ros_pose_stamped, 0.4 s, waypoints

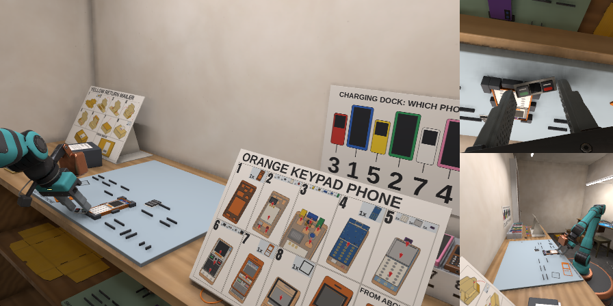R 404 125 37, 56 -3 -83, -25 95 -21, 47. Base. Camera -113 -776 496, 77 57 -28, 61 -79 5
pose: {position: {x: 0.4042, y: 0.1251, z: 0.0372}, orientation: {x: -0.152, y: 0.944, z: -0.064, w: 0.287}}
gripper: {position: 0.0473}
base: {forward: 0.0000, left: 0.0000, turn_left: 0.000}

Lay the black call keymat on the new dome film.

pose: {position: {x: 0.4054, y: 0.1247, z: 0.0349}, orientation: {x: -0.152, y: 0.944, z: -0.064, w: 0.288}}
base: {forward: 0.0001, left: 0.0000, turn_left: 0.000}
